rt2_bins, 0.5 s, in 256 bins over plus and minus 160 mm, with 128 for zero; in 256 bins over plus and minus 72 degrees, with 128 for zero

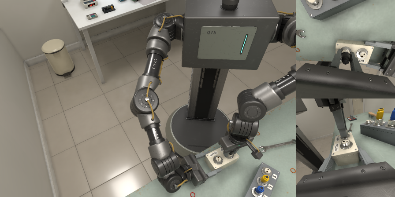R 543 -27 33, -52 82 -26, 84 54 0, 70. L 509 38 72, 0 0 -100, 44 -90 0, 27. Base. Camera 911 -179 885, -62 -15 -77, -14 99 -8

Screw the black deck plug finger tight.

0 128 128 128 128 128 128 117 128 128 128 128 128 128 158 128 128 128
